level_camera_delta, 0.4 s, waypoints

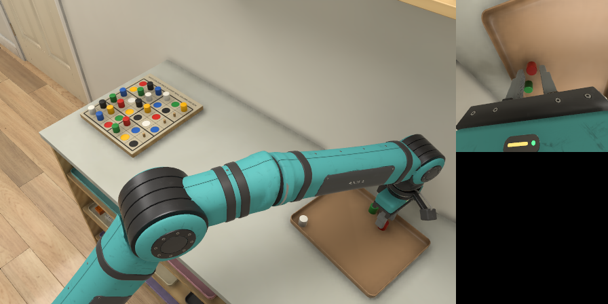R 395 847 566, 0 100 0, -81 0 -58, 30. Camera 886, 0 73 69, 100 0 0

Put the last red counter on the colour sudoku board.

R500517500
